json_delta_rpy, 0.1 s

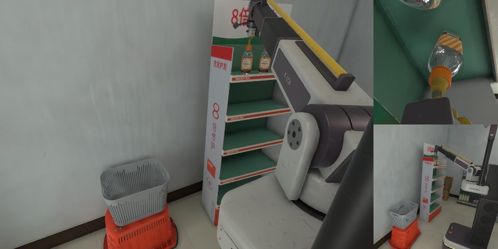R 802 -468 1302, 18 -11 -98, -94 28 -21, 0. Camera -83 390 1362, 80 -42 -43, -46 -89 1

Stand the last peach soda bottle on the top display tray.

{"arm": {"grip": 1.00}}
